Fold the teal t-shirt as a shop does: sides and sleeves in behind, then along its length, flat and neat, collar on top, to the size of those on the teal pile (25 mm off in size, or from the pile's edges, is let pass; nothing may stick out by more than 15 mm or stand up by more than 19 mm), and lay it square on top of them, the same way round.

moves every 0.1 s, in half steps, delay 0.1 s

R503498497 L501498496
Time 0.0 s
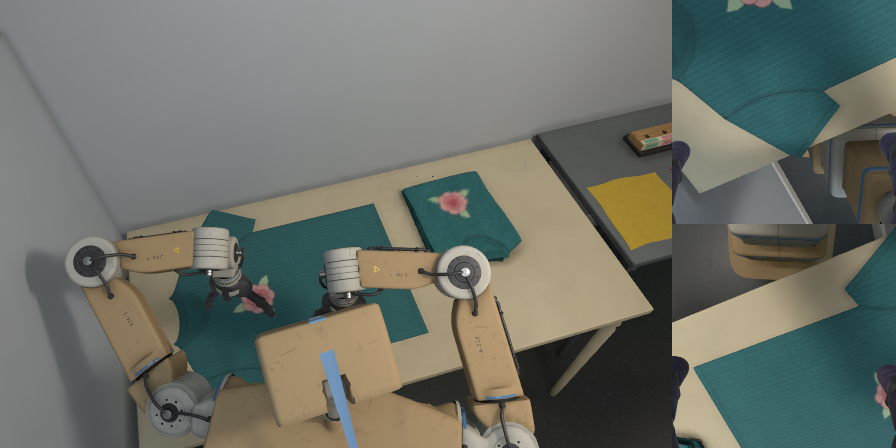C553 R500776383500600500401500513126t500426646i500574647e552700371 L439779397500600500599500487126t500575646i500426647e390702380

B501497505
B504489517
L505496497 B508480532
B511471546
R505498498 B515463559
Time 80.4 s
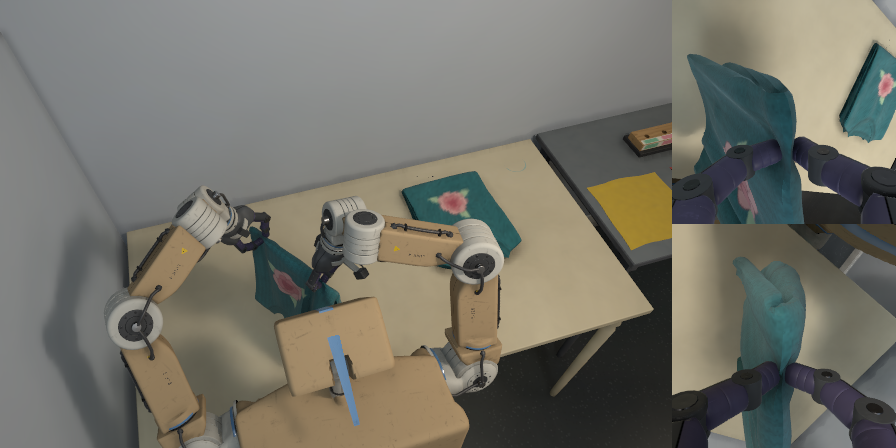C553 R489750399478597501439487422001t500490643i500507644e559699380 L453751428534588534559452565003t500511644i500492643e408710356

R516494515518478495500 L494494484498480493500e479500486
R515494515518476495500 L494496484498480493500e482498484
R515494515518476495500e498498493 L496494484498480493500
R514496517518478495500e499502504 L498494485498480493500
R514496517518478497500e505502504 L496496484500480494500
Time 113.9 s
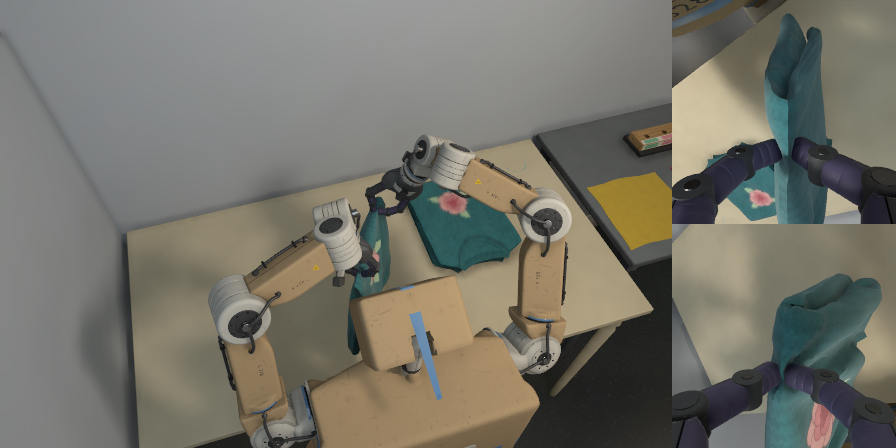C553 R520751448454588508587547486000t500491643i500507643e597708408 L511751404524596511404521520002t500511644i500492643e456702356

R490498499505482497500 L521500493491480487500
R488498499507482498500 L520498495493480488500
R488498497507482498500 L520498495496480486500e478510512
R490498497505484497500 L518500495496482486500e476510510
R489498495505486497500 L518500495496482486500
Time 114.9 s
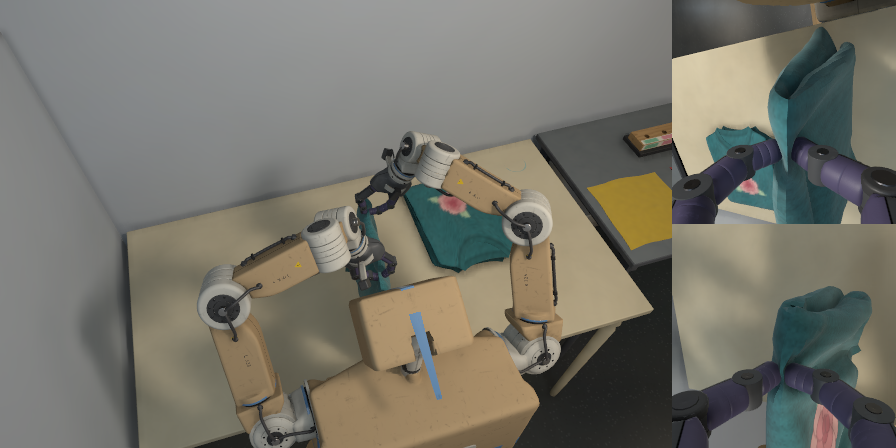C553 R515752448456590503589543516000t500491643i500507643e589708407 L522752403540591512410541486002t500511644i500492643e449707365

R495498495504490501500 L513498497496490491500
R495498496504492499500 L513498499496490493500
R495498496504492499500 L511498499497490495500
R497496495502492501500 L509498496497492495500
R498498493502494501500 L507498498497494495500
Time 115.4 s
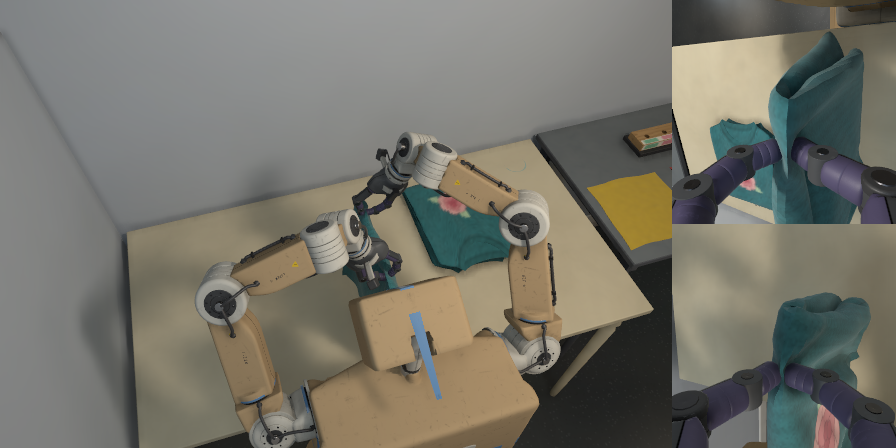C553 R513752447456590502587542524000t500491643i500507643e589708406 L525752403544589513414546477002t500511644i500492643e448709368

R499498496 L504498499
L503498497501498498500
hold
hold
hold
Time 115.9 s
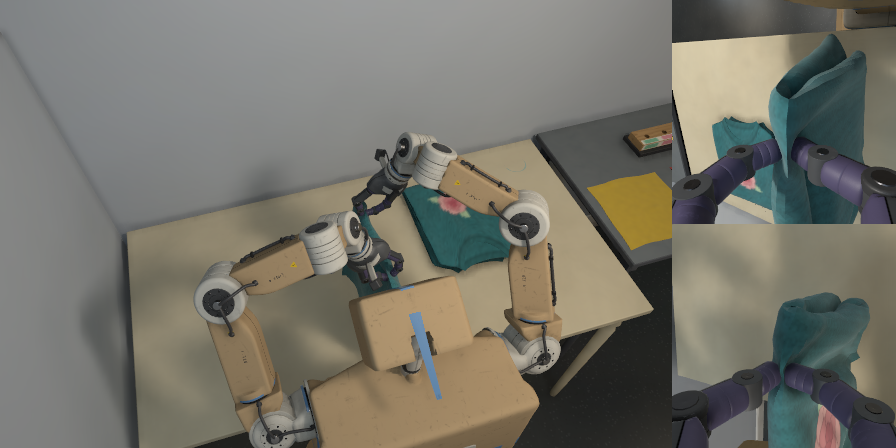C553 R513752447456590502587542526000t500491643i500507643e589708406 L526752403545588513415547475002t500511644i500492643e447710368

hold
R499498498 L499498498
hold
L499498498
hold
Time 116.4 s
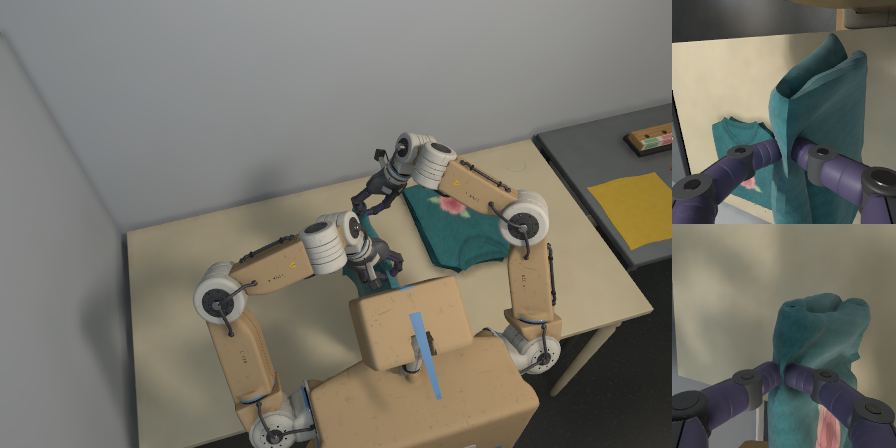C553 R513752447456590502587542526000t500491643i500507643e588708406 L525752403546588513416547475002t500511644i500492643e447710368

hold
R499504498501500498500 L499504498499500502500
R499510498 L497510497
R497516495501500496500 L495516495
R495520495501500496500 L495520495499500502500
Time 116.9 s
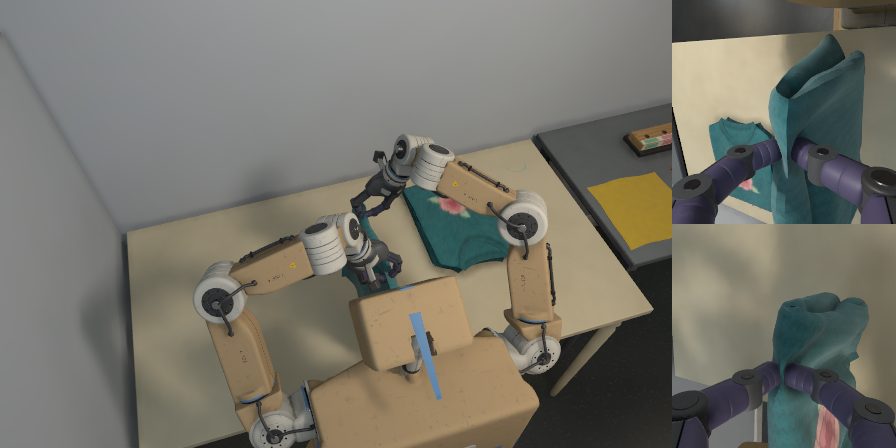C553 R512754447457590502588541526000t500491643i500507643e588708407 L525754403545588513415547475002t500511644i500492643e446711369

R493524494501500496500 L495524495
R495528495502500494500 L495530495499500502500
R496532493502500492500 L493532494499500504500
R494536492502500492500 L493534494
R496536493502500494500 L495536495499500504500
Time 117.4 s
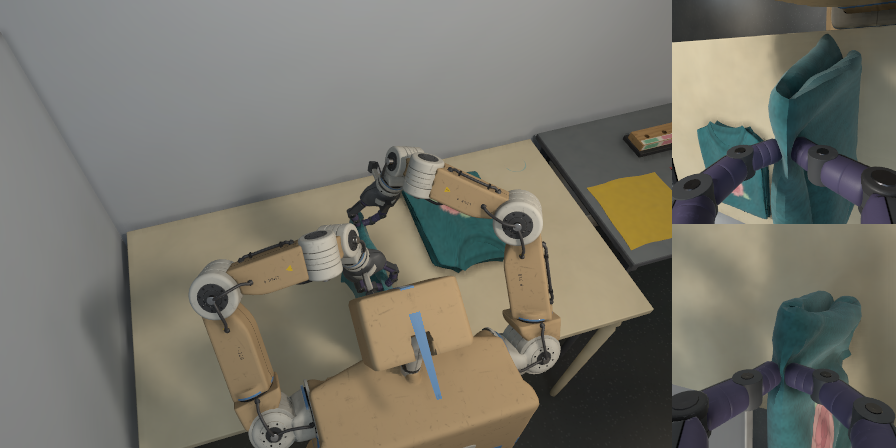C553 R511763446463593503590535526000t500491643i500507643e586709408 L523763402542590512414544475002t500511644i500492643e443714373

R495536495502500494500 L495538495
R497536495502500494500 L497538495499500502500
R497536495503500497500 L497534495499500502500
R497534495503500497500 L499534496499500504500
R499530496501500496500 L499532496
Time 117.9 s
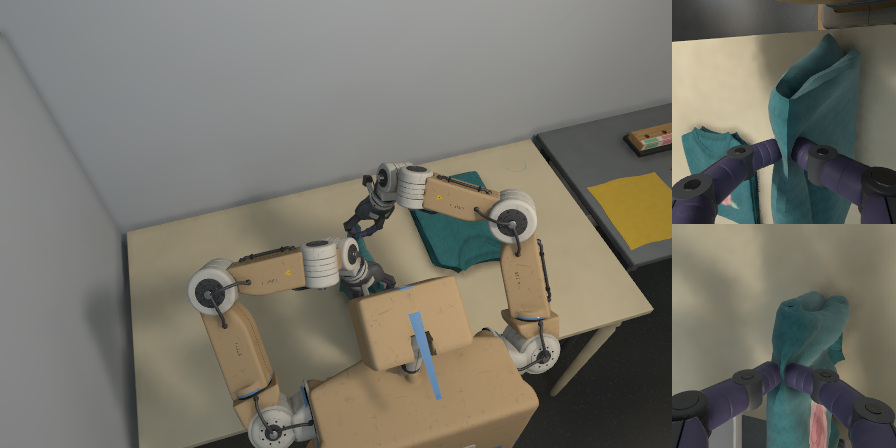C553 R509774445467594505591531527000t500491643i500507643e584712411 L522774402540591512413542475002t500511644i500492643e441719377

R499528496501500496500 L499528496e496508507
R501524496501500496500 L499522498499500502500e496506505
R501518496 L499518496
R501512496501500498500 L501514496
R501506498 L501506498
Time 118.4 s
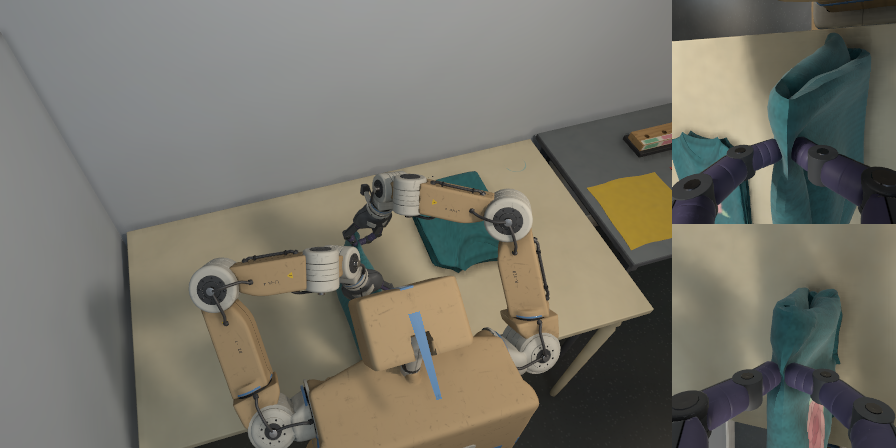C553 R509780445470595505592528527000t500491643i500507643e583713413 L522780401539591511412540475002t500511644i500492643e441721379

hold
hold
hold
hold
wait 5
R495502495499500502500 L495502495499498502500
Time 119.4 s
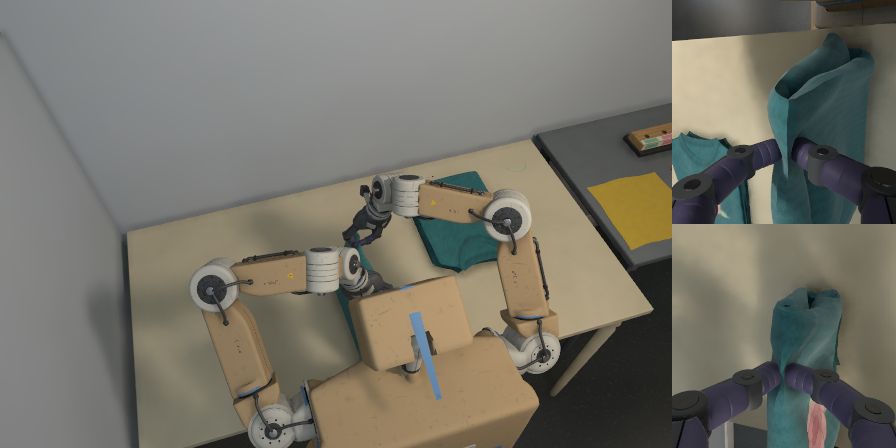C553 R509781445470595505592528527000t500491643i500507643e583713413 L521780401539591511412540475002t500511644i500492643e441721379

R488506492499500504500 L487506494499498504500
R479510492498500506500 L479510492499500504500
R475514493500500508500 L476514491498500506500
R474516490500500508500 L471516492498500506500
R472518490497500510500 L470518489498500508500
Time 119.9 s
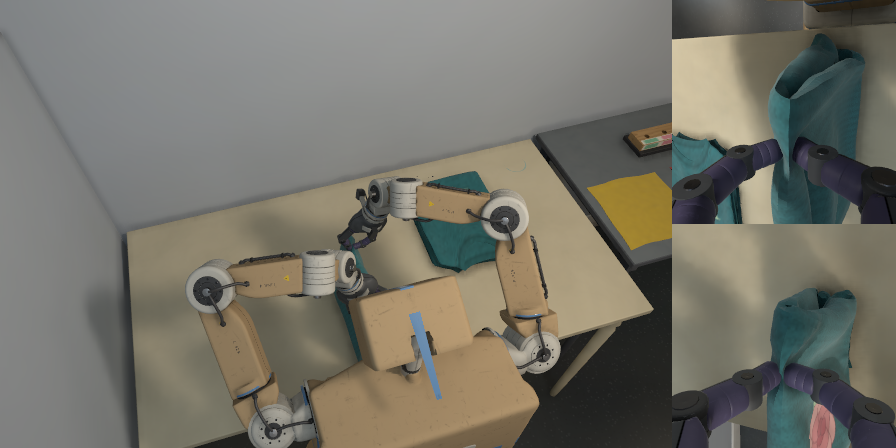C553 R504784444465594504591532526000t500491643i500507643e582716416 L516784400535593510411537474002t500511644i500492643e438722379

R468520489497500512500 L468520489497500510500
R466522488497500512500 L465522490497500510500
R464524488497500512500 L463524490498500508500
R463526490496500513500 L462526487498500508500
R463528490498500516500 L462526487497500510500
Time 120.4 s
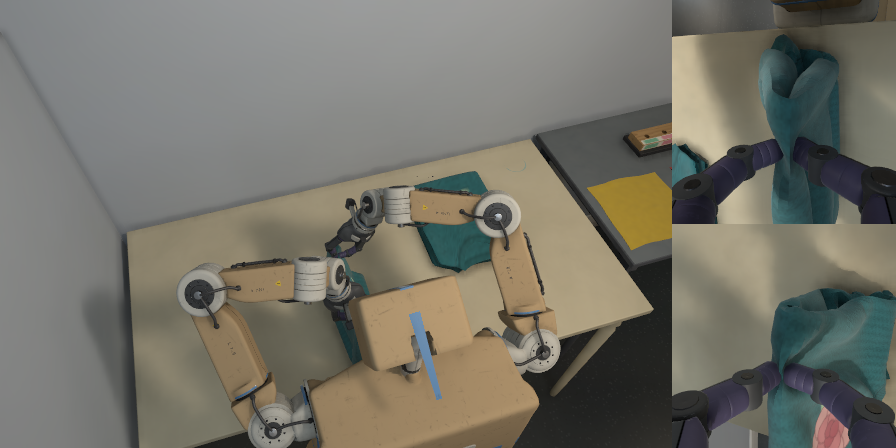C553 R494790441457590501587542525000t500491643i500507643e579722421 L506790398529595509408530474002t500511644i500492643e433725378

R464526488498500516500 L463526490497500510500
R466526488496500513500 L465526490498500508500
R467526491496500513500i500468478 L466524488498500508500
R469524491496500513500 L468522489498500508500e485506494
R472522490499500512500 L471522492498500508500e487504494
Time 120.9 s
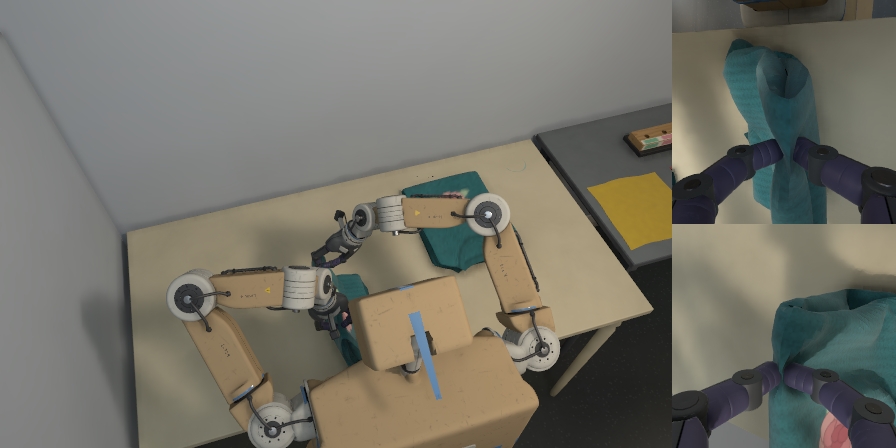C553 R484798439446584498581553523000t500491643i500506643e577730426 L496798395522597506406523473002t500511644i500492643e428727377

R476520491499500512500 L475520493498500508500
R479518494497500510500t500523487 L477518492
R483514495498500508500 L481514493499498504500
R485512494498500506500 L485510494499498504500
L493504496499500504500
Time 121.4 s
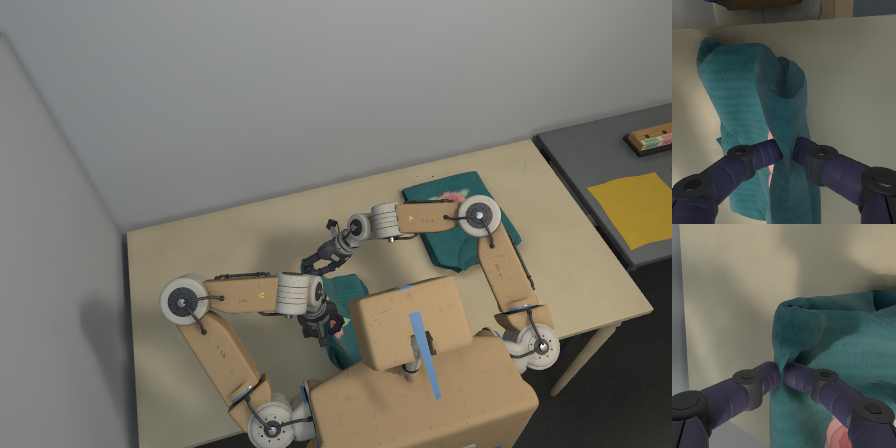C553 R477804437439579496577560522000t500491643i500506643e575736429 L489803394517598505406518472002t500511644i500493643e425729376

R501500498501500502500
R502496499501500502500
hold
hold
hold
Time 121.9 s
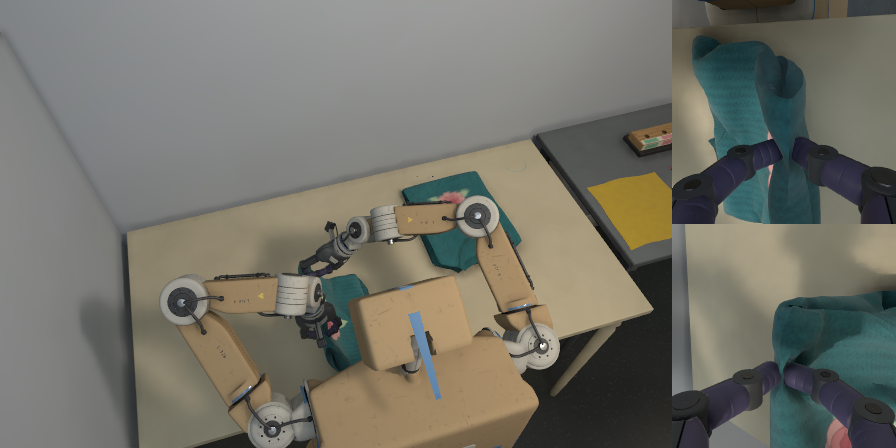C553 R476804437438578496576561522000t500491643i500506643e575737429 L488804393516599505405517473002t500511644i500493643e425729376

R504498499 L504498499
hold
hold
R502496499
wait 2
R497506497499500502500 L497506495
R491518495499500504500 L491516493499500504500
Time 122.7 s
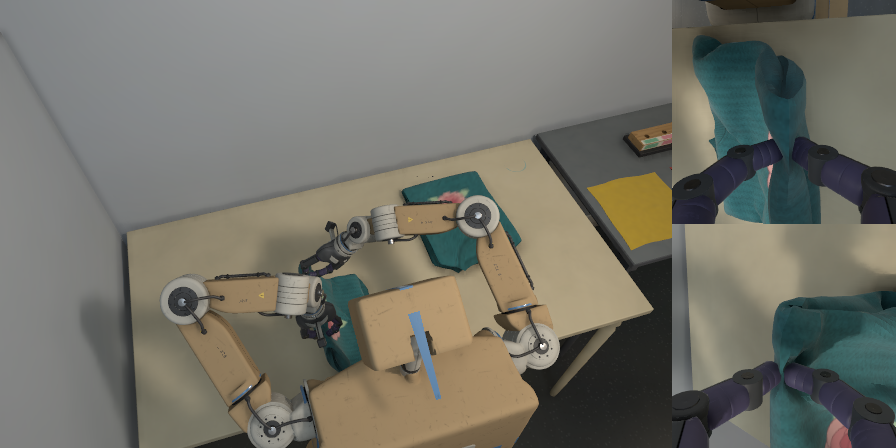C553 R476805437437578496575562522000t500491643i500506643e575737429 L488805393516599505405517473002t500511644i500493643e425729376

R488526492498500508500 L488526492
R486532492497500510500 L486530492498500506500
R482538491497500510500 L480536490498500508500
R478542490497500512500 L478540490498500508500
R476544489497500512500 L476544489500500508500e496508505
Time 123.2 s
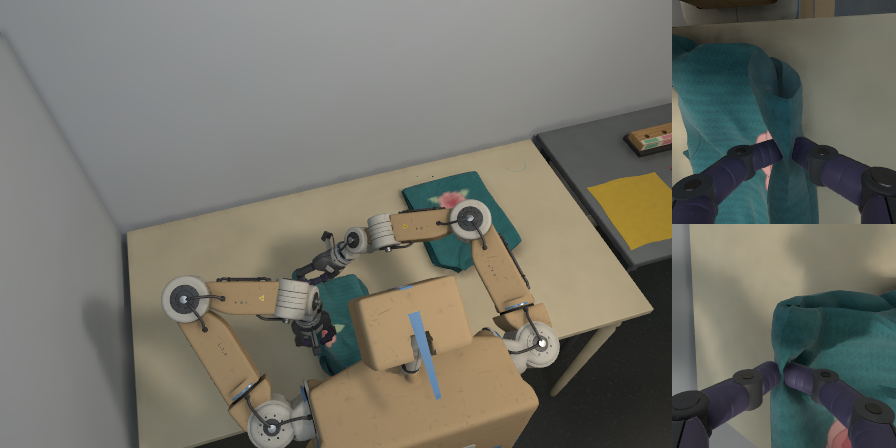C553 R471815435432573494570568520000t500491643i500506643e573746433 L483814391511599503404511473002t500511644i500493643e424734379

R474548489497500512500 L474546490500500508500e497506503
R474548489498500514500 L472546490498500506500e492520506
R474548489498500514500 L472546490498498506500e489530511
R476544491497500512500 L474544489e490528507
R477542492497500512500 L476542489499500504500e493518504
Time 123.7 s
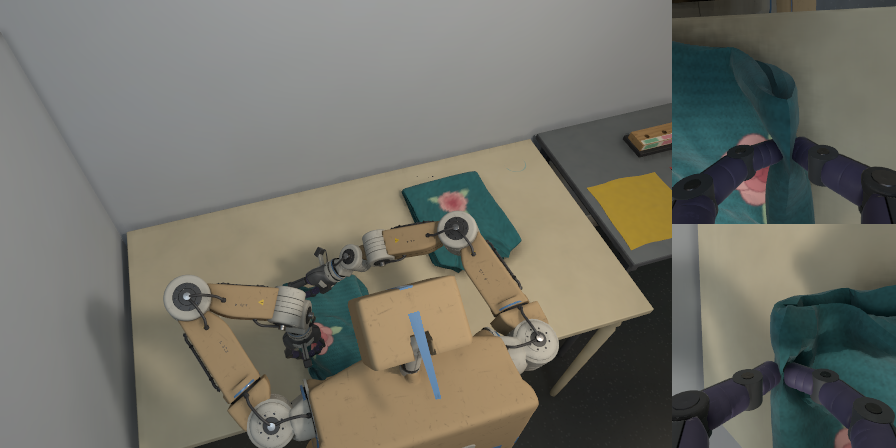C553 R463828433424565492563576518000t500491643i500506643e568761434 L475828389506600502404506472002t500511644i500493643e422739380

R480538490497502510500 L478538490499500504500e507486496
R481532493499502510500 L481530493499500504500e524456490
R486528492500500508500 L485524494e523460492
R489520495498500506500 L489518495t500476487e520472495
R493506496t500517491i500476486 L494508492500502500500t500482491i500524487e543448489
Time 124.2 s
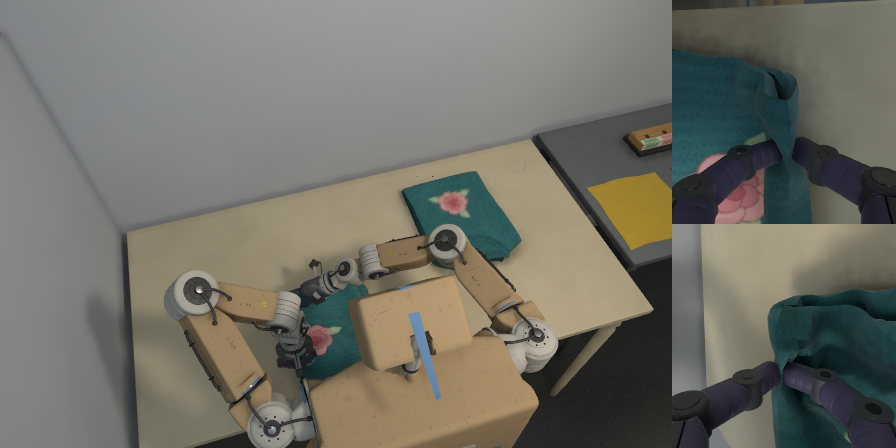C553 R457837431420559491557580516000t500491643i500506643e565771433 L469837387503600501404503472002t500511644i500493643e426731379

R495494495t500501499i500496498 L495494495t500498499i500503499e571420476
R497488495t500489502i500513503 L496488499t500509501i500488503e574428475
R497488497i500514503 L496488499500498500500t500510502i500486504e558450479
R496490499t500480502i500524503 L494488498498498499500t500518502i500477503e527474485
R497488497t500488501i500515501 L495488496t500511501i500486501e503488488
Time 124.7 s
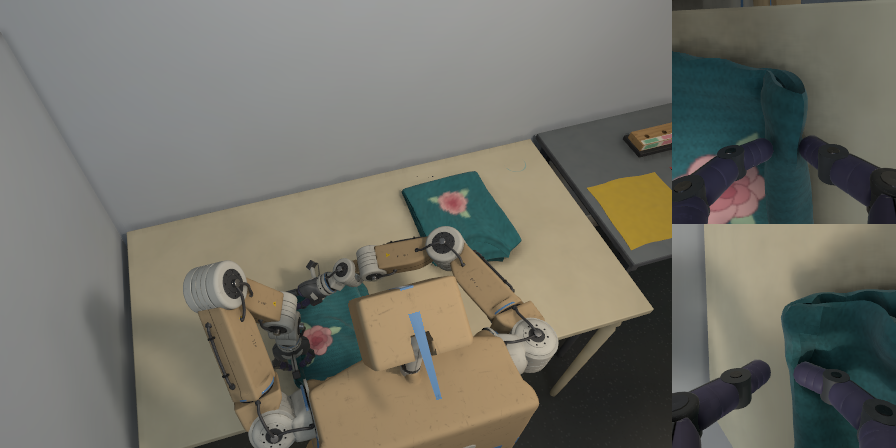C553 R456836430420559491557581516025t500478646i500520646e564771432 L468835387503600501404503472028t500523646i500479647e442715374

R501476498501500498500t500493500i500508500 L501478496498500499500t500506500i500493500e497488482
R506464500502500492500t500499500i500502500 L507466496498500499500e500478471
R510454501503500490500 L511456499499500498500e503472461
R511450499503500490500 L510452503501500496500i500499500e500470454
R510448501505500489500 L509448507504500495500e498472449
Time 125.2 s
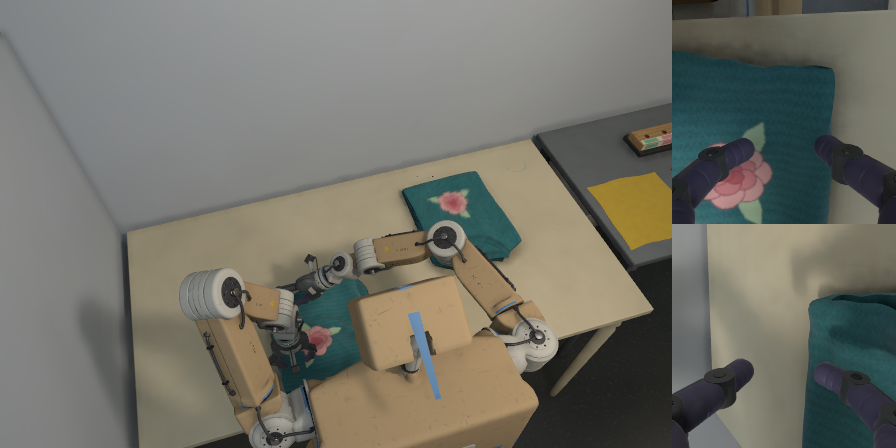C553 R457827431423563492562577517041t500471646i500529647e564762432 L468826387505600500404505472041t500529646i500472647e443709364

R510448503503500488500 L512448503504500495500
R508452500503500488500 L511454499503500497500
R508460500503500490500 L509462498e478496469
R504474499502500494500 L504476499501500498500e479502486
R502490499 Le490502499
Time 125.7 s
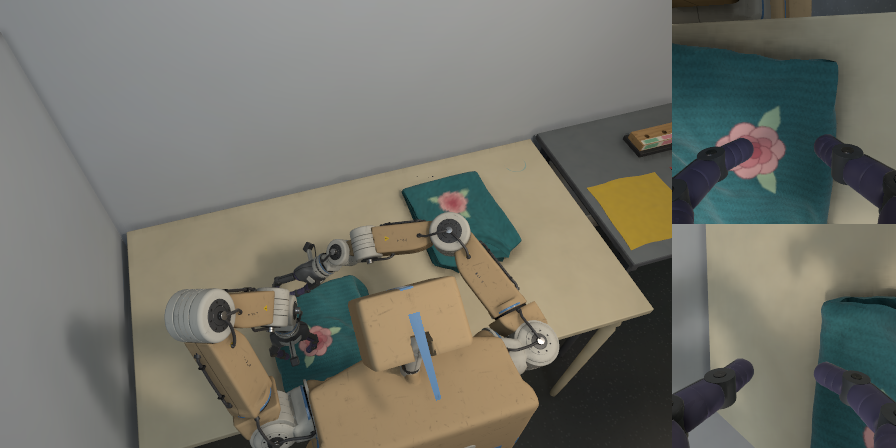C553 R458817431429570494568571519041t500471646i500529647e562751429 L470816387508600503404508472042t500529646i500471647e439705354

hold
L504498499
R504496499t500499500 Lt500501500
R510494501499502498500 L506496500499504502500e496506507
R520492504499506496500 L508498500499508502500e494508513
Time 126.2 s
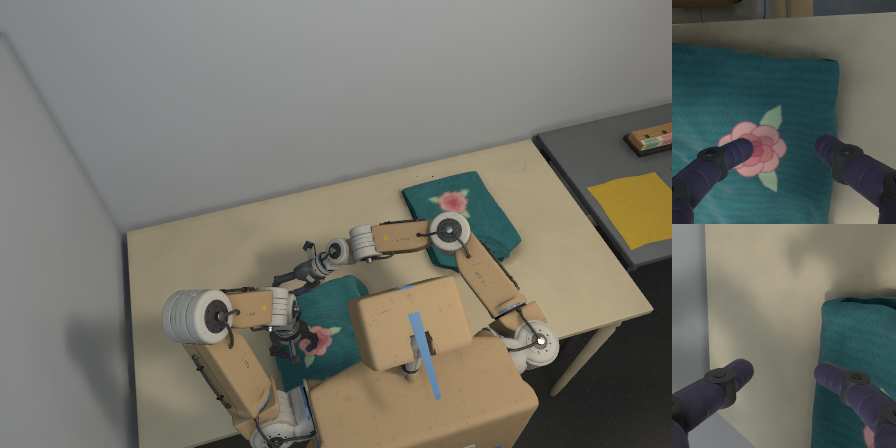C553 R459816431430571494569570519042t500470646i500529647e563751429 L471816388508600502404508473042t500530646i500471647e439705354

R527492506498508493500 L512498501499510502500e496508515
R531490507498510491500 L513498504502514501500e499508518
R535490508497512489500 L515500504501516502500e500508521
R537488508497514489500i500501500 L518500503499516502500e502508521
R543488510497514489500 L520500504499518502500e500512523
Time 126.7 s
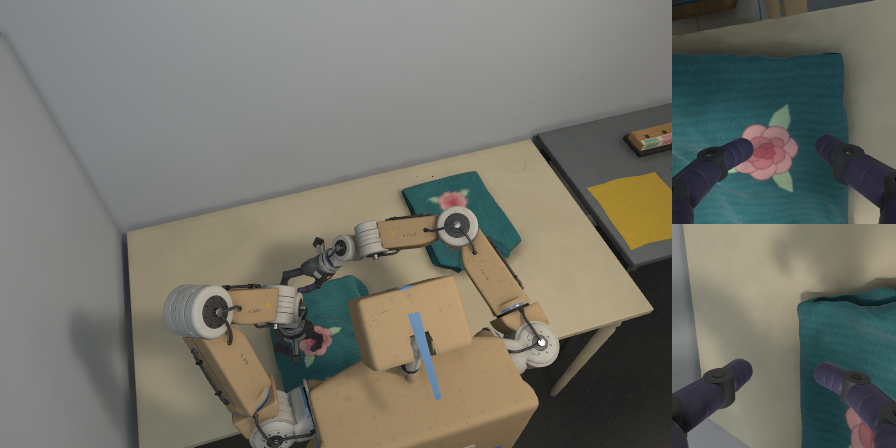C553 R467814434435576499576564510042t500470646i500529647e567746429 L474816389507600501401507486042t500530646i500471647e439707358

R547488511496516486500 L519498505501520502500e497514526
R551488512494518484500 L521500506501524502500e498516531
R554486513495520482500 L523500507501524502500i500499500e501518534
R556488514495520482500 L523500507501526504500e503518532
R556488514495520482500 L526502505501526504500e509518534
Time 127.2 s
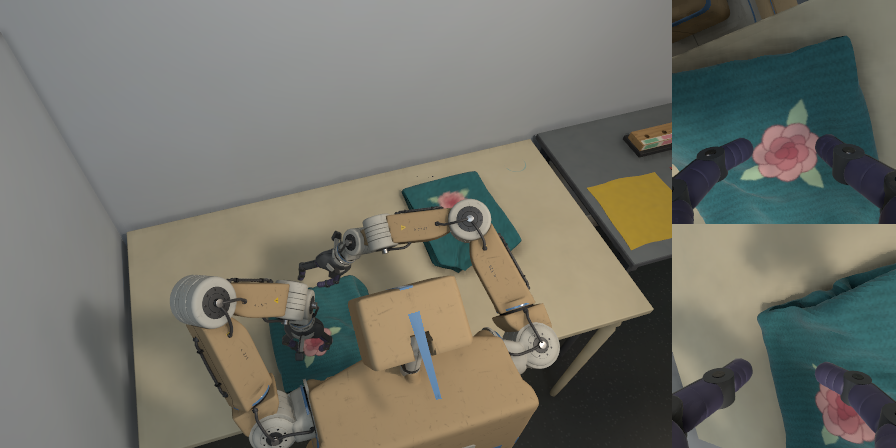C553 R481812438447585506584553493043t500470646i500529647e572738429 L479817391504600501400504508043t500530646i500470647e439711366

R558490514495522480500 L527502506499528504500
R558490514495524480500t500499500i500501500 L527502508499530502500t500501500
R560492515493524479500 L527502506501532502500
R560494515493524479500 L527502506501530502500
R561496513490528485500e512484495 L527504506501530502500
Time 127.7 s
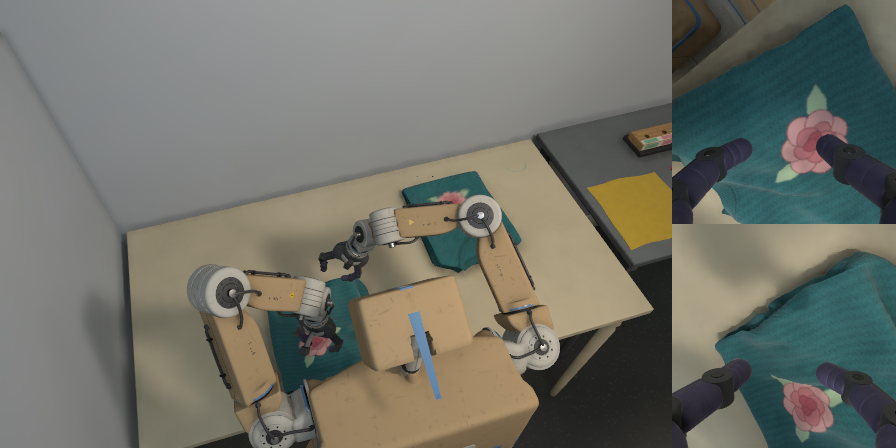C553 R497810443465593511588537472044t500469646i500530647e575733427 L486818393501600499406501535044t500531646i500470647e446712372

R561498511488530490500 L527504506501532502500i500499500
R560498509487532494500 L526504505501532502500
R561500505487532494500 L526504505499532502500
R562500501485532494500 L526504505500532500500
R559500498487530496500 L526504503501530498500t500501500e524502509
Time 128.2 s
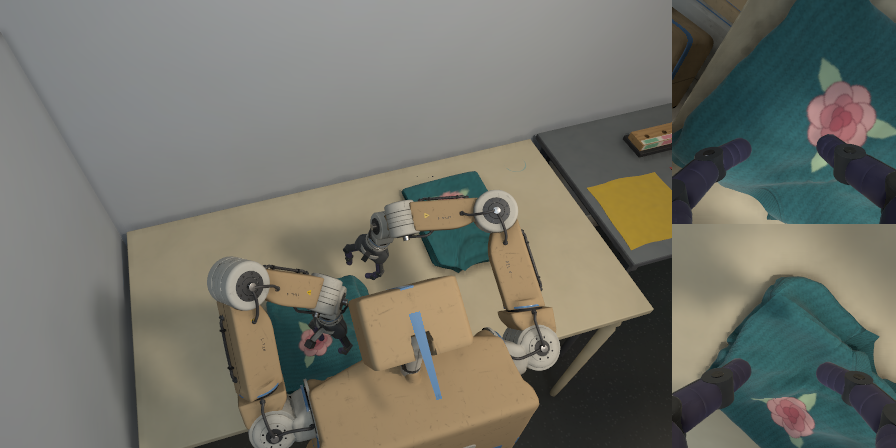C553 R514811445473596508577526442044t500469646i500530647e585731429 L493820395499600499421500562045t500531646i500469647e454714376

R555502497487530496500 L524504503501530498500
R555502495487530494500 L522504502500530500500
R554502492487530494500 L522506502500528500500
R551502489489528495500 L522506502500528500500i500499500
R547504486489526495500 L520506502502526501500
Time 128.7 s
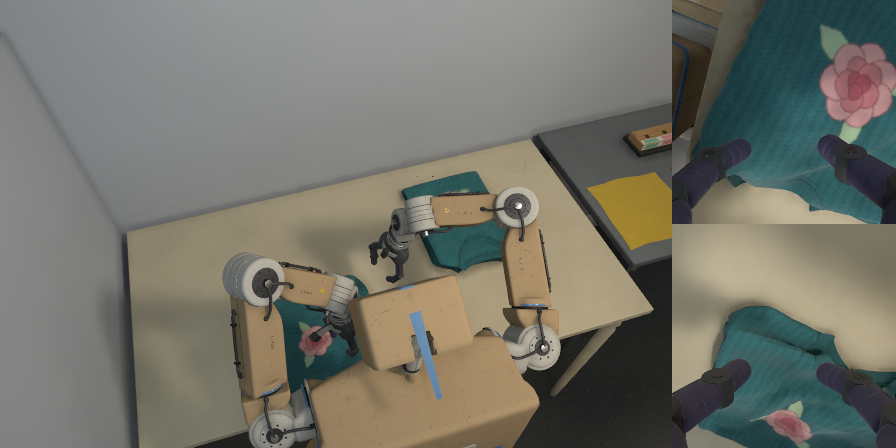C553 R529812444478598504559516421044t500469646i500530647e596733432 L499822396499600499441500581046t500532646i500469647e460715378

R546504486489524495500 L518506501502524501500
R541504487488522497500 L516504500501524498500
R539504488490522497500 L515504500501522498500
R534504489490520497500 L513504499500518500500
R530504488493518496500 L513504499500518500500
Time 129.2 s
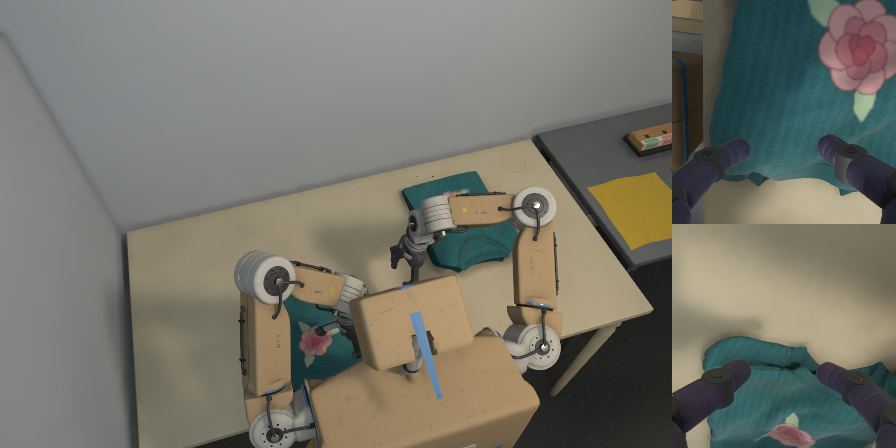C553 R540814441481598498540506409044t500469646i500530647e606735433 L504824397499600500460500592046t500532646i500469647e465716380

R526504489493516496500 L511504499500516500500
R522504489494514498500 L509502498500514500500
R519504491494512498500 L509502498500512500500
R515502492497508497500 L507502498501508498500e509500498
R508500494499504498500 L502500499501504498500e505498497
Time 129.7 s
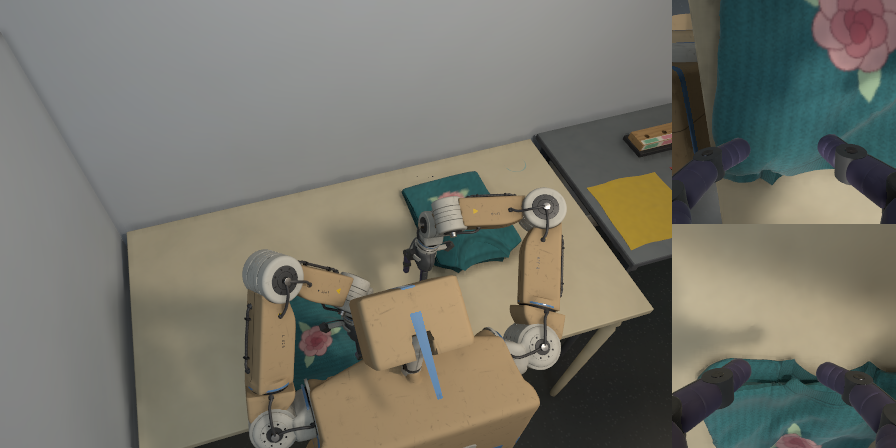C553 R546816439483598496529501404044t500469646i500530647e611736433 L507826397500600499471501596046t500532646i500469647e468717380

R501496496498502499500
R499496498
hold
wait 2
R497498497 L497498497
R495498496
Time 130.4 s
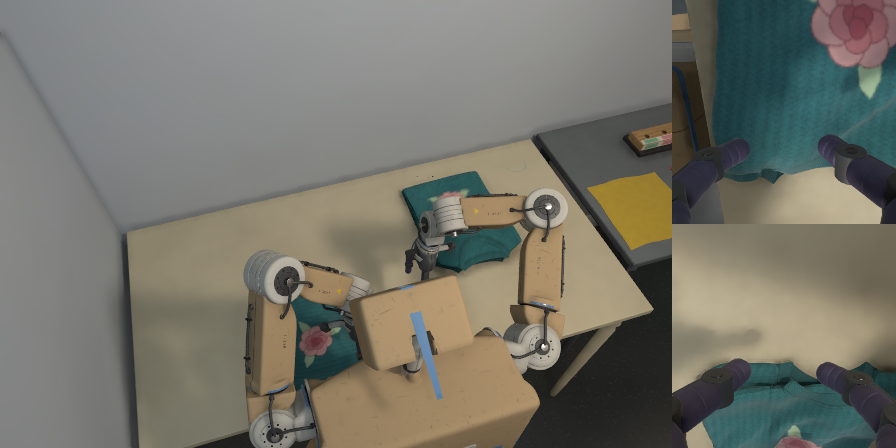C553 R547816439483598495528500404044t500469646i500530647e611736433 L507826398500600499472501596046t500532646i500469647e468716380

L497498497
hold
hold
hold
B498497500
B491489500
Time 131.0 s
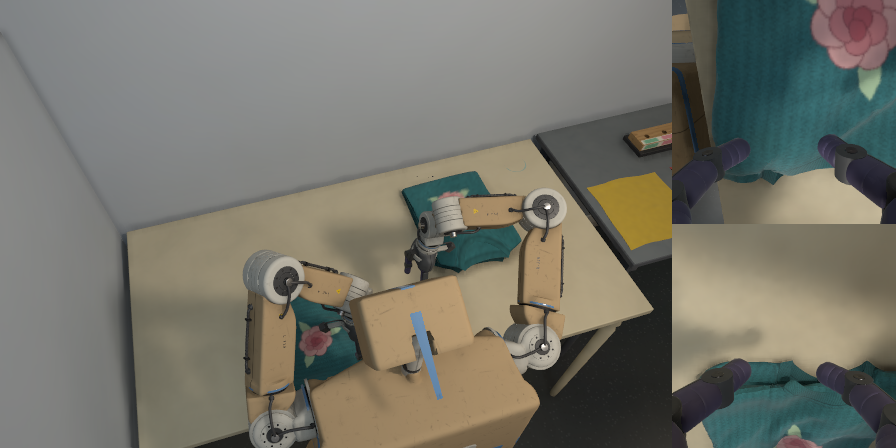C553 R546816439483598495528500404044t500469646i500530647e611736433 L506826397500600499472501596046t500532646i500469647e468716380

B482478501
B476470501
B474468501
B476470501
B484479500
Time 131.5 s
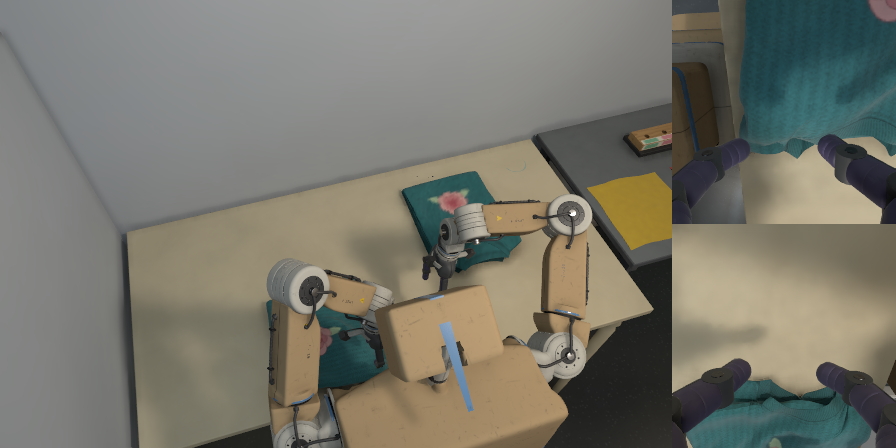C553 R562815432483598495528500404044t500469646i500530647e628736426 L523825390500600500472500596046t500532646i500469647e485716373

L491500502500500500500 B492490500
hold
hold
L501496496
hold
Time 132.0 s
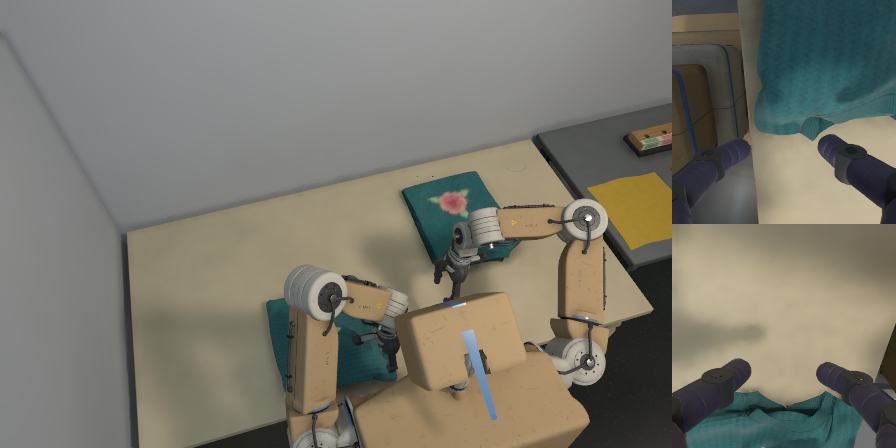C553 R566816431483598495528500404044t500469646i500530647e630736425 L526826389500600499472500596046t500532646i500469647e488716371

hold
hold
hold
R485500502499500502500 L486490498
R473504507t500501500i500498500 L475480499t500499500i500501500
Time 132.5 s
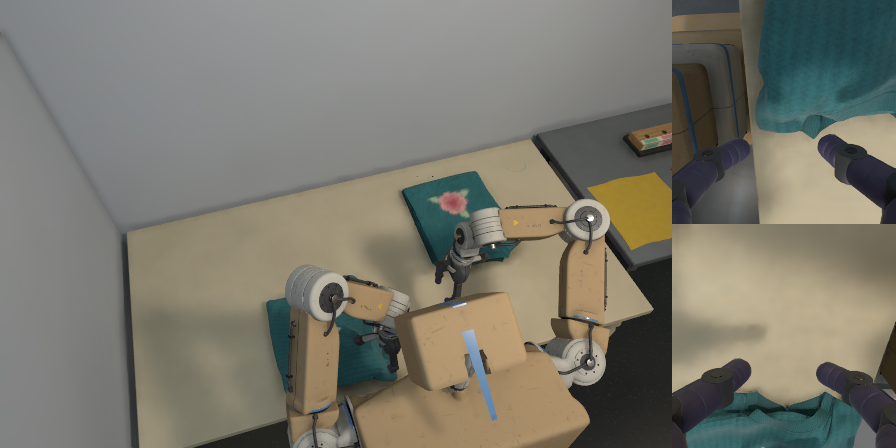C553 R566816431483598495528500404044t500469646i500530647e630737425 L526825389499600499472500596046t500532646i500469647e487716371

R461506512499500504500i500499500 L463474500
R455510512499500504500i500499500 L456470500
R448514514500500506500 L450468500t500495499i500507499
R443516517500500506500t500501500i500498500 L444468501t500499500i500501500
R439520518500502508500i500499500 L437468501t500495499i500507499
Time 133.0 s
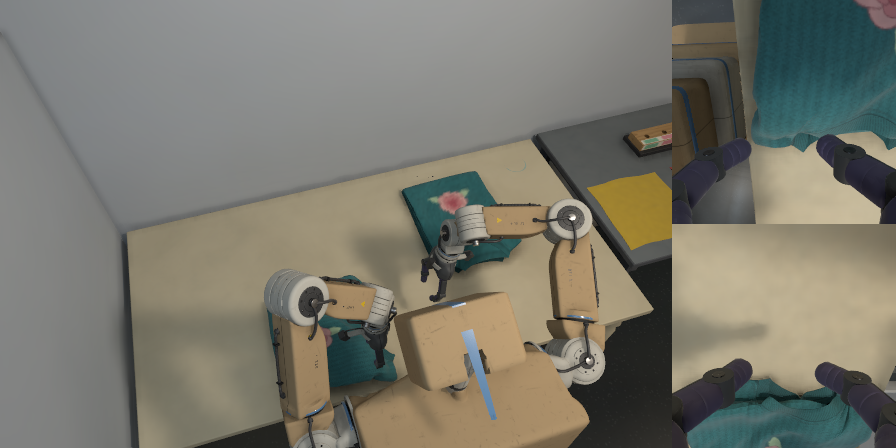C553 R554819435479598493529499404043t500470646i500529647e619740427 L515818390500600500472500596040t500529646i500472646e475711364

R437524517500502508500i500499500 L434470500500500500500t500500501i500499500e432498476
R435526517500500508500t500501500 L430474499e420512481
R437528517500500508500 L428478498t500502500i500498500e424516480
R439530516 L428480498e429518478
R442532515 L428482496e436518476
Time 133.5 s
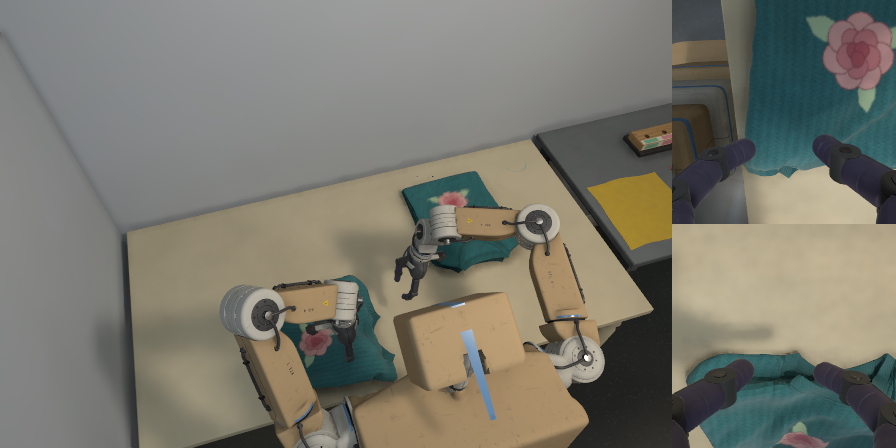C553 R536827440473596491528499404040t500471646i500528647e605747428 L496811390501600500472500596039t500528646i500472646e455713357

R443534511 L430486497e438522478
R447534510 L435488496e448522479
R454534508 L441490496e454522481
R462530508 L449492496e461522485
R471524506 L459494497
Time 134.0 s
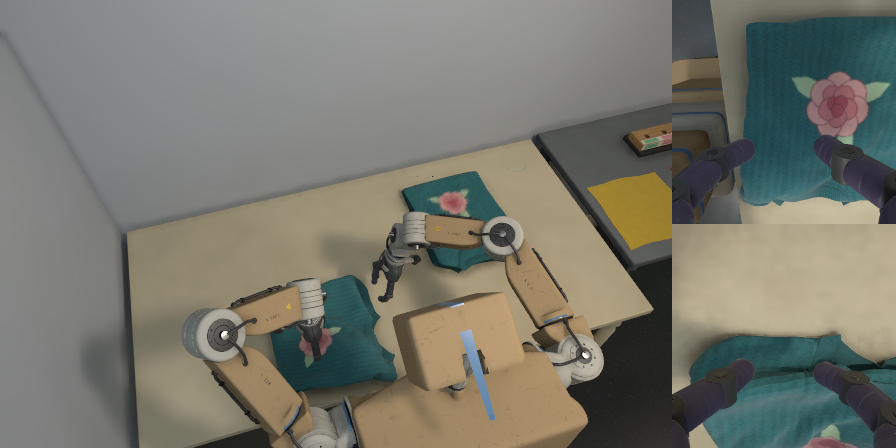C553 R522837443473596491528499404040t500471646i500528647e588755425 L478808389501600500472500596040t500529646i500472646e440720350

R479520502 L468496497
R490510499 L484496498
hold
L503498497
hold
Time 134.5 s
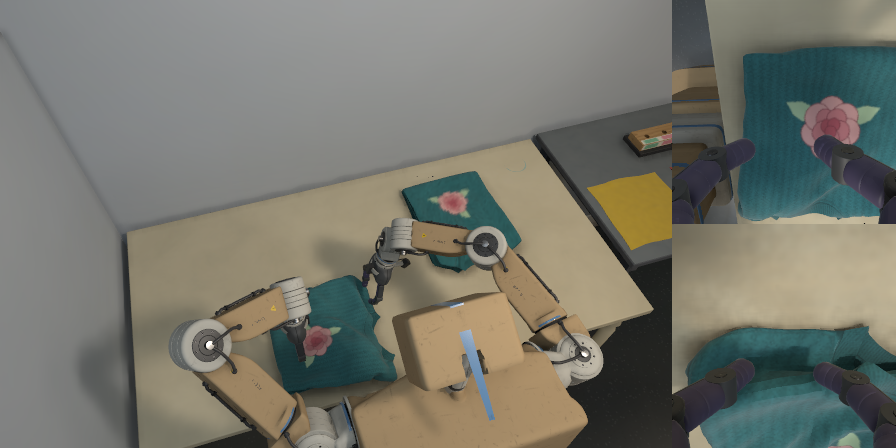C553 R517841444473596492528500404040t500471646i500528647e584758423 L471808389500600500472500596040t500529646i500472646e438721348

hold
hold
R504498499 L504496499
R509498498 L508496500
hold
hold
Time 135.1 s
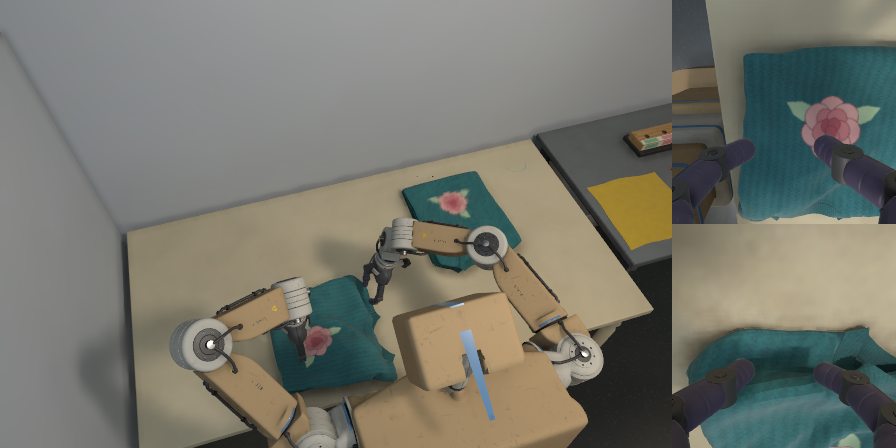C553 R518841444473596492528500404040t500471646i500528647e585758423 L472808389500600500472500596040t500529646i500472646e438720348

hold
hold
R502504499499502502500
R501512498498504501500
R498518499498506499500
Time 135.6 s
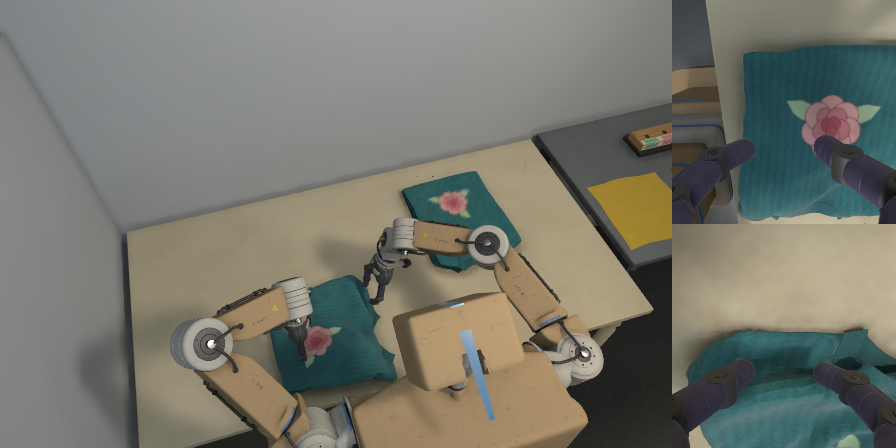C553 R518842444472596492527500404040t500471646i500528647e585759424 L472808389500600500472500596040t500529646i500472646e438720348

R496522499498506499500
R496524499498506499500
R498522499500506500500
R499520498500506500500
R499514498500504500500
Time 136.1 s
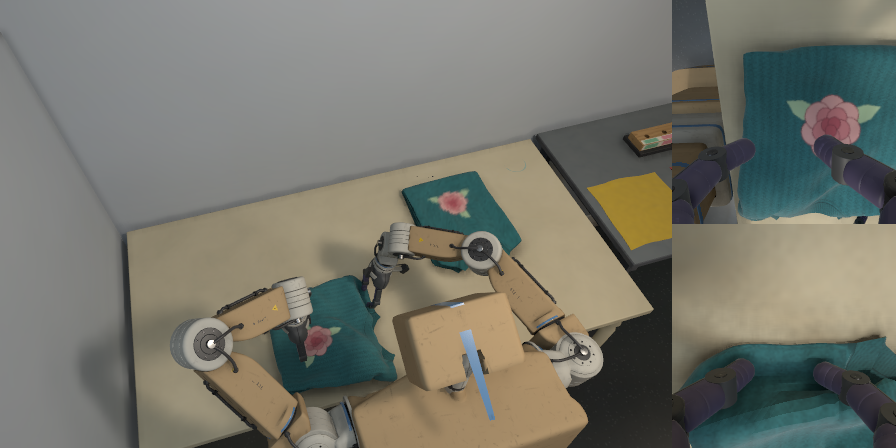C553 R516848444472596492522498402040t500471646i500528647e582764422 L472808389500600500472500596040t500529646i500472646e438720348

R500506500500502500500
hold
Rt500503500i500493499
Rt500512497i500480494
Rt500520493i500468487
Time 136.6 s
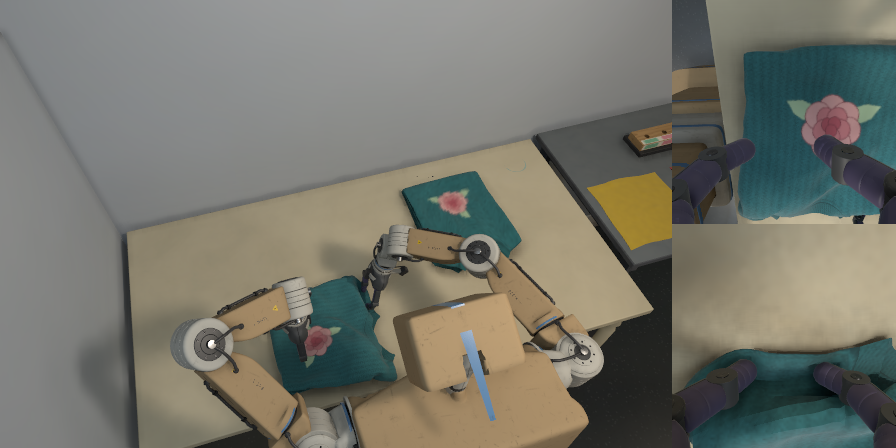C553 R516849445472596492520498402035t500474645i500526646e581765422 L472808389500600500472500596040t500529646i500472646e438720348

Rt500519493i500472488
R504500495t500509498i500489497
Rt500502501i500499502
Rt500501501i500500502
Rt500497502i500506503
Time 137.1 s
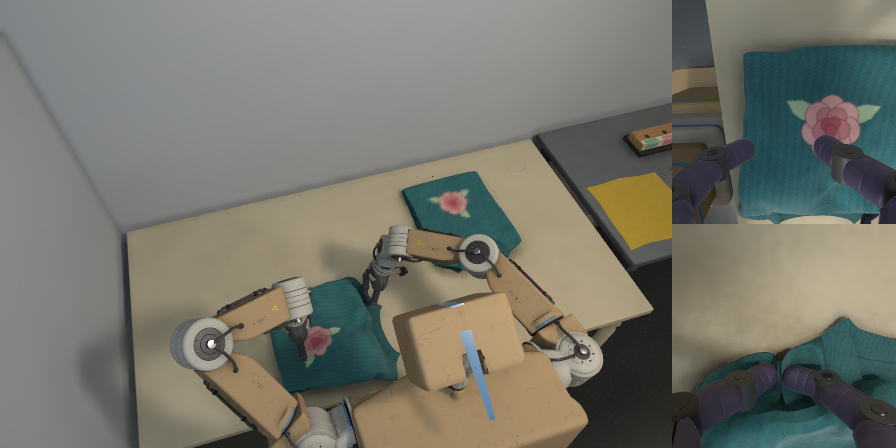C553 R516850445472596492520498402002t500488642i500507642e581765422 L472808389500600500472500596040t500529646i500472646e438720348

Rt500492503i500513504
Rt500490503i500514504
Rt500489504i500513504
Rt500489504i500510503
Rt500498501i500499500
